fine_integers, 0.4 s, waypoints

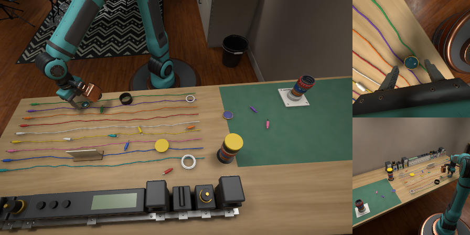R 473 -339 792, 0 0 -100, -93 37 0, 67. Base. Camera 961 160 1432, -52 -5 -85, -2 100 -5
47270,-33875,79174,-17566,25998,25,6740,0,0,0

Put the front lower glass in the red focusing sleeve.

47179,-33896,77760,-17564,25996,27,5603,-15,-9,0
